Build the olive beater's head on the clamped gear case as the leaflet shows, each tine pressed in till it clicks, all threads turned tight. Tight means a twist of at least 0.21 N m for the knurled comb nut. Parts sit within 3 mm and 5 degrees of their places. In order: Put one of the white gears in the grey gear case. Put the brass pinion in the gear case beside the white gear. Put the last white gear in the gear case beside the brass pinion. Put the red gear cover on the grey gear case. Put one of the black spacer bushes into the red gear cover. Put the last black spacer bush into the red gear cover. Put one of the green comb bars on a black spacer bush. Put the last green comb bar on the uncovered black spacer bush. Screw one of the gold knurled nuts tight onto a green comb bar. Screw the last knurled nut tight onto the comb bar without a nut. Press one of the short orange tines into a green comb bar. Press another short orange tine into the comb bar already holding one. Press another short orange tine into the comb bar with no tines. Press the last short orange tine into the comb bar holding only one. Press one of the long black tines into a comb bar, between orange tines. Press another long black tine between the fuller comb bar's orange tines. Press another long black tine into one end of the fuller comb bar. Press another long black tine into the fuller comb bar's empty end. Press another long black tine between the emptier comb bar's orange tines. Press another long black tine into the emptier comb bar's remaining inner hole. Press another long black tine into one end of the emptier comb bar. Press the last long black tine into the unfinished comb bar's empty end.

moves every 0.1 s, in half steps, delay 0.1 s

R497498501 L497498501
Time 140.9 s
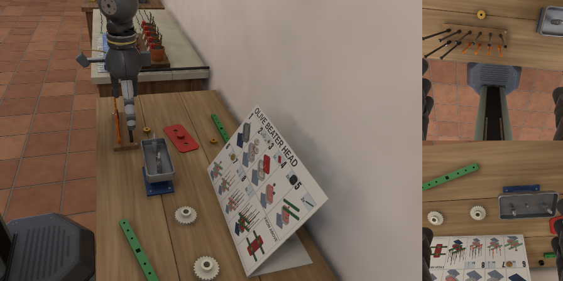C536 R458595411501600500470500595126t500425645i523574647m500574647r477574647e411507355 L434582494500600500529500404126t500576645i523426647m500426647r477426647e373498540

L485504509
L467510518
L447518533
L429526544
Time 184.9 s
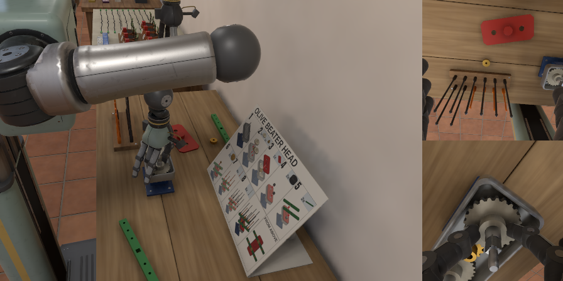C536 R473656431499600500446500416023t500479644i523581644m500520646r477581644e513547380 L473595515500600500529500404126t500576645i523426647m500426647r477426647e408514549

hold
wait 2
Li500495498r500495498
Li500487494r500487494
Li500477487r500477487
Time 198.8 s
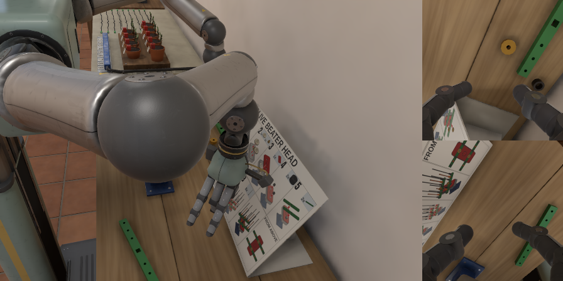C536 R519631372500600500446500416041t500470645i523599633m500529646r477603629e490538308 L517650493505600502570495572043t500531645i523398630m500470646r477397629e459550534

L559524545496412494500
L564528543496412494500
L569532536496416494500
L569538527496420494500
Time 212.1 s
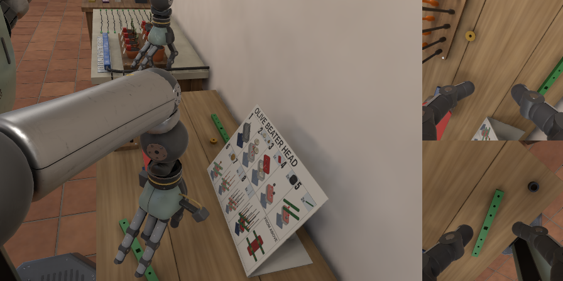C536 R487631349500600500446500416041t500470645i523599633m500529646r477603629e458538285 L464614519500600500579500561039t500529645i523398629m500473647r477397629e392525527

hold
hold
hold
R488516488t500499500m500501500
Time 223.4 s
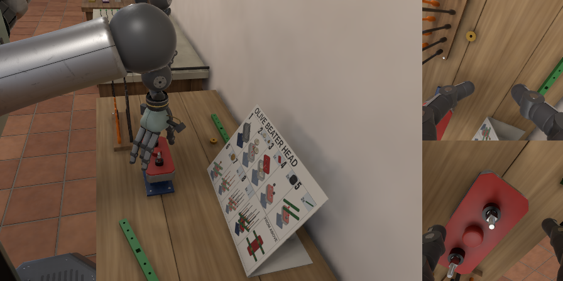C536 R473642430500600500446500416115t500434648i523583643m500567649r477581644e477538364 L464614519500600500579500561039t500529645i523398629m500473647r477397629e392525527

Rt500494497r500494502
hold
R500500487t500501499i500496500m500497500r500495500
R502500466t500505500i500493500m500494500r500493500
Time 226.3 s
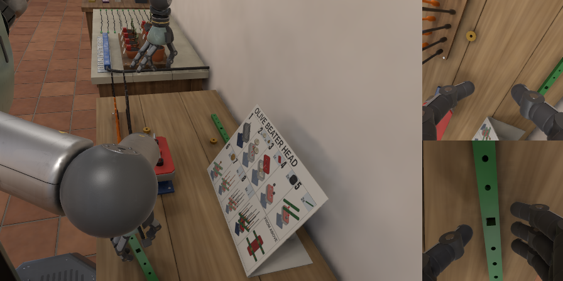C536 R466673370499600501416500445040t500470645i523528647m500528647r477528646e477561309 L464614519500600500579500561039t500529645i523398629m500473647r477397629e392525527

hold
R498502499t500502500i500498500m500498500r500498500
R499516502499502497500t500505500i500495500m500494500r500495500
R498530504t500509500i500491500m500491500r500492500
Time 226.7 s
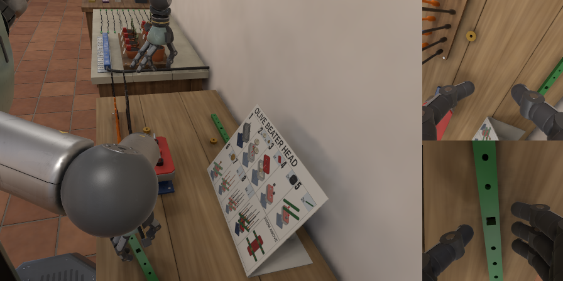C536 R466674371500600501416500445039t500470645i523527647m500527647r477527646e477561310 L464614519500600500579500561039t500529645i523398629m500473647r477397629e392525527

R498532504t500511500i500489500m500489500r500489500
R499526502t500511500i500493500m500494500r500490500
R498514499t500505500i500495500m500494500r500495500
Rt500503500i500499500m500499500r500499500e499510497
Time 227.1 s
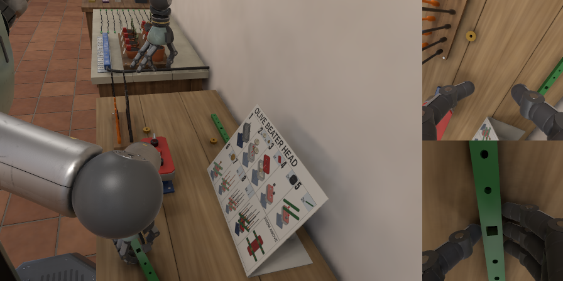C536 R466680372500600500416500446020t500480645i523518647m500518647r477517647e478565312 L464614519500600500579500561039t500529645i523398629m500473647r477397629e392525527

R499502497t500510496i500494498m500494498r500495498
Rt500521491i500489496m500489496r500489496
Rt500528485i500485494m500485494r500485494
R498496499m500485494
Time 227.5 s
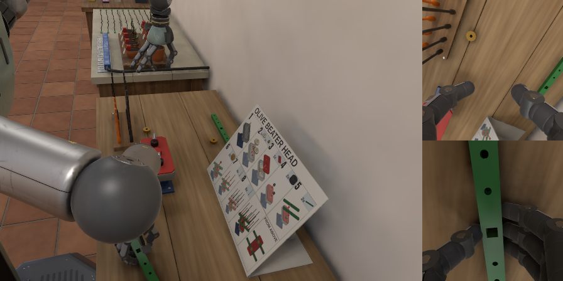C536 R466681371501600500416501446017t500482645i523516646m500516647r477517646e478566312 L464613519500600500579500561039t500529645i523398629m500473647r477397629e392525527

R498480499t500527486i500484494m500484494r500484494e496500494
R500460500500502500500e495490487
R503436508500516500500e499472493
R509416519500530500500e504454506
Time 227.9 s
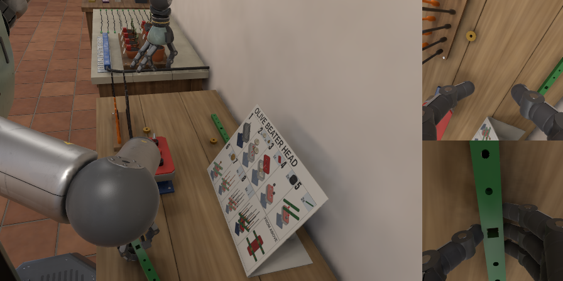C536 R467675372500600500415500448016t500483644i523516646m500517647r477517646e477566310 L464613519500600500579500561039t500529645i523398629m500473647r477397629e392525527

R515406534500546500500e506442525
R522404548500558500500e508438539
R521412556497566501500e511448549
R520418566499574502500e510446560
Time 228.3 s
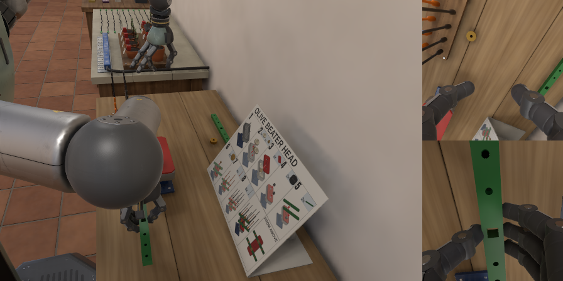C536 R471656380501600500402501482016t500483644i523516646m500516647r477517646e478554313 L464614519500600500579500561039t500529645i523398629m500473647r477397629e392525527

R515428577500578500500e508434574
R512434585500582500500e504438581
R507444589500582500500e501454589
R506452593500580500500e498460591
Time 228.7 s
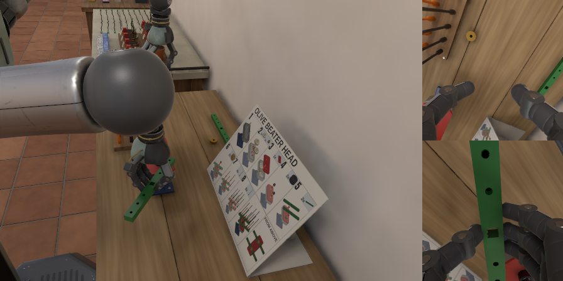C536 R474641397500600500408500540016t500483644i523516646m500516647r477517646e480541328 L464614519500600500579500561039t500529645i523398629m500473647r477397629e392525527

R505458599500578500500e496474595
R505466599500572500500e490478592
R505476599500566500500e484482596
R506486597500558500500e485498594
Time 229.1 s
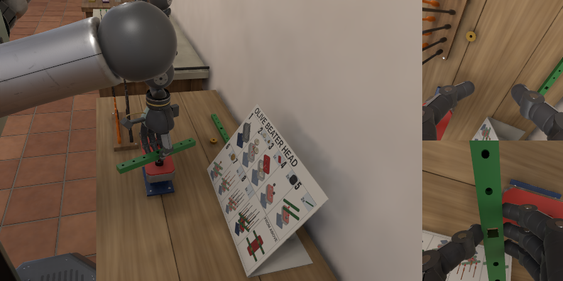C536 R476632419500600499444501583016t500483644i523516646m500516647r477517646e479534348 L464614519500600500579500561039t500529645i523398629m500473647r477397629e392525527

R505500584502542501500e489518581
R504514568502528501500e491526568
R502524543500514500500e493526548
R502526521e496518527
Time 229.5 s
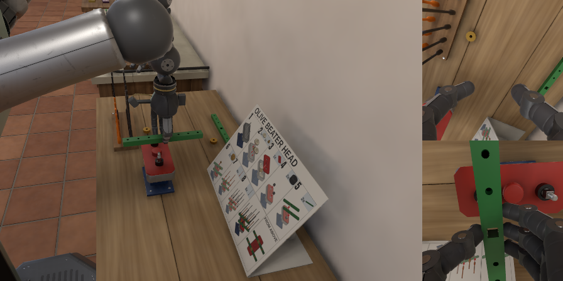C536 R477634437499600499470501595016t500483644i523516646m500516647r477517646e476535367 L464614520500600500579500561039t500529645i523398629m500473647r477397629e392525527

R500516504
hold
R497498497503500499500
hold
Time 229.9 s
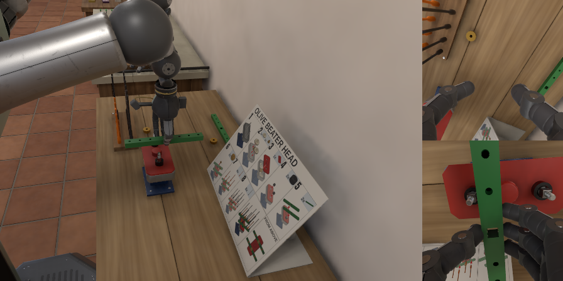C536 R478637439500600499470501595016t500483644i523516646m500516647r477517646e475538370 L464614519500600500579500561039t500529645i523398629m500473647r477397629e392525527

hold
hold
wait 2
R498496495
Rt500525487m500483493
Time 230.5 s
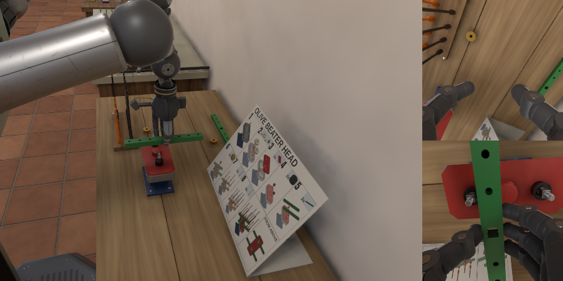C536 R477637439500600500470500595016t500483644i523516646m500516647r477517646e475538370 L464614519500600500579500561039t500529645i523398629m500473647r477397629e392525527

hold
hold
R492500479
R484502462504500500500
R483508459
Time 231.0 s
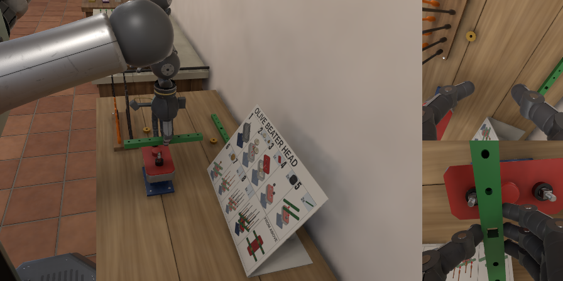C536 R477637437500600500470500595016t500483644i523516646m500516647r477517646e476538368 L464614520500600500579500561039t500529645i523398629m500473647r477397629e392525527

R485514465504500500500
R492514479
R497512492
R498512499
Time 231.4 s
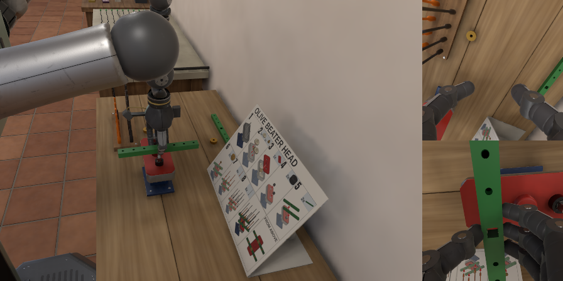C536 R474640430500600503470497595016t500483644i523516646m500516647r477517646e478539360 L464613519500600500579500561039t500529645i523398629m500473647r477397629e392525527

R498514499
R497518497
R497520497
R499522497
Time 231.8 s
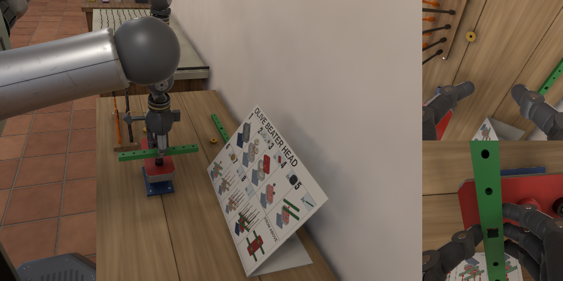C536 R474643431500600503470497595016t500483644i523516646m500516647r477517646e479542361 L464614520500600500579500561039t500529645i523398629m500473647r477397629e391525527

R499522497
R499516497
R499510497
R499504497
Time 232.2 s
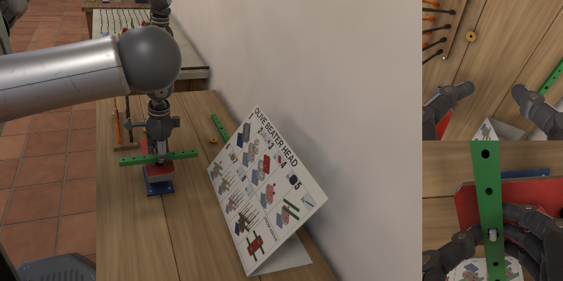C536 R474648431500600503470497595016t500483644i523516646m500516647r477517646e479545362 L464614519500600500579500561039t500529645i523398629m500473647r477397629e392525527

hold
hold
Lt500502500i500501501m500498500r500501501
Lt500513504i500508507m500487503r500508507
Lt500526504i500518513m500471503r500518513
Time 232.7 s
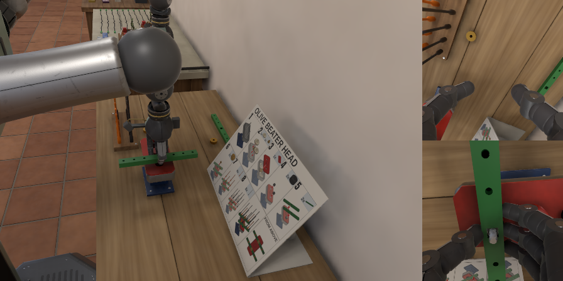C536 R474649431500600503470497595015t500483644i523516646m500516647r477516646e479545362 L464614519500600500579500561040t500530645i523398629m500472647r477398629e392525527

Lt500538501i500525515m500459500r500525515
Lt500535498i500522512m500468498r500522512
Lm500478496
Lt500515496
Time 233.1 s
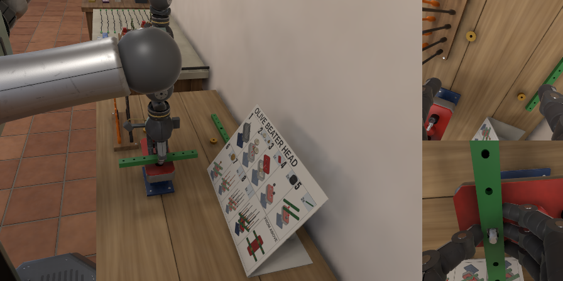C536 R474649431500600503470497595015t500483644i523516646m500516647r477516646e480545362 L464614519500600500579500561114t500565648i523422645m500433649r477422645e392525527

hold
hold
Rt500513495i500491497m500491497r500491497 L499498497500514500500t500499499i500504501m500503500r500505501
Rt500499500i500499500m500499500r500499500 L499498497500528500500t500495499i500508500m500507499r500508500
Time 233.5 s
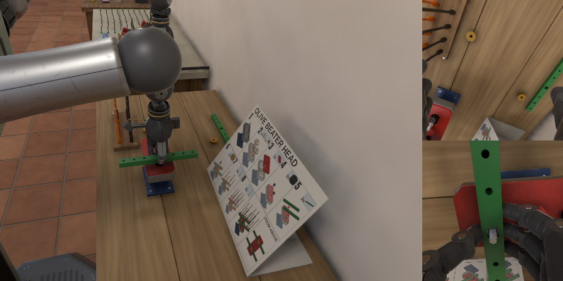C536 R474649431500600503470497595016t500483644i523516646m500516647r477516646e480545362 L464614519500600500580500560126t500574645i523425646m500427647r477425646e392525527

R499498497i500501500m500501500r500501500 L499496497500536500500t500491500i500511500m500510500r500510500
R500492496 L499496497500538500500t500490500i500511500m500510500r500511500
R501474494t500500499i500501500m500501500r500501500 L499498497500532500500t500491500i500510500m500510500r500511500
R502454490i500501500m500501500r500501500e495470491 L497498497500524500500t500492500i500510500m500511500r500511500
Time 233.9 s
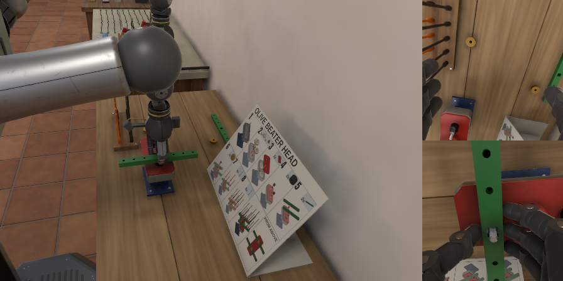C536 R474648430500600503470497595020t500481644i523519647m500518647r477518647e479545361 L464614520500600500593500537109t500565645i523438647m500438647r477438647e392524527

R512440470t500496500i500505500m500505500r500505500e496458470 L497496497500514500500t500494500i500511500m500511500r500511500
R518436447t500494501i500507500m500507500r500506500 Lt500494500i500511500m500511500r500511500
R526442428500498500500t500494501i500506500 L498498495t500494499i500511500m500511500r500511500
R534448417t500495501i500503500 Lt500493499i500511500m500511500r500512500
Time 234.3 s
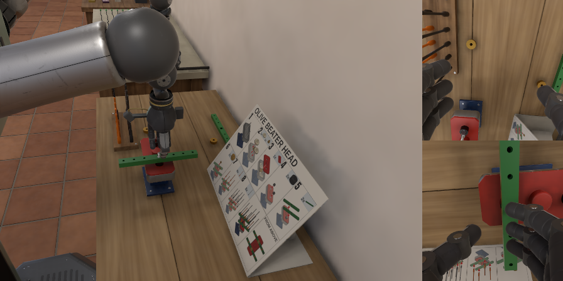C536 R477635423500600503470497595028t500478644i523523647m500523647r477523647e479537354 L464613520500600499596500529089t500558646i523450647m500451647r477451647e392524526

R537450411r500502500 Lt500492499i500511500m500512500r500512500
R536450408e485470418 Lt500491500i500512500m500512500r500512500
R536452408498500499500e475456425 Lt500490500i500512500m500512500r500512500
R534452408e469454429 Lt500489500i500511500m500506500r500505500
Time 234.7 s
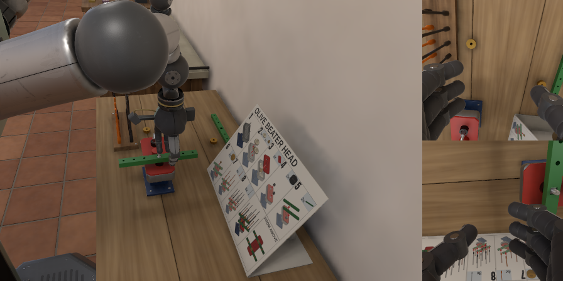C536 R485624404500600503470497595033t500474645i523525647m500525647r477525647e477530334 L464614519500600500596500529068t500549645i523463647m500464647r477464647e392524526

R534454408497500501500e471468429 Lt500490500i500505500m500505500r500505500
R536458407e472482432 Lt500490500i500504500m500504500r500504500
R536464407e472490436 Lt500489500
R537468405498500499500e469492437 Lt500499500m500501500r500501500
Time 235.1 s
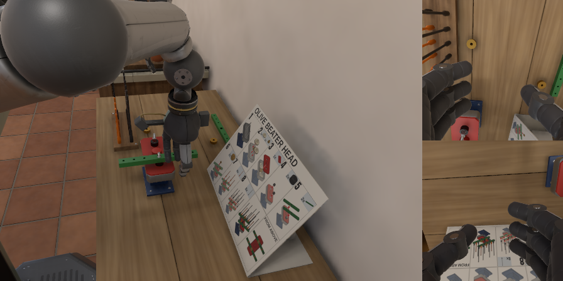C536 R494614381499600502469498595034t500474645i523525647m500526647r477525647e469522313 L464614519500600500596500529049t500537645i523471647m500471647r477471647e392524526

R539472401e464482444 Lt500496499i500503499m500503499r500503499
R538476403e467484452 Lt500498500i500501500m500501500r500501500
R537480405498502499500e473496454 Lt500495500
R536488407e480508462 Lt500495500
